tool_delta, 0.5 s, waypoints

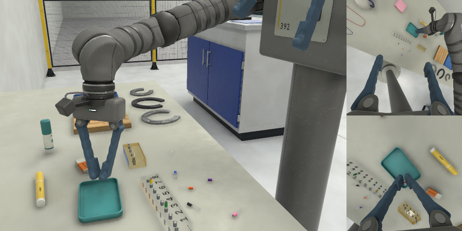R -155 349 575, -3 99 -15, -96 1 28, 4. L 161 46 547, -43 90 5, -54 -30 79, 124. Camera 1202, 0 36 93, 100 0 0

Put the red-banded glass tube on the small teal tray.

R500502506499498500498 L500500500500500500500
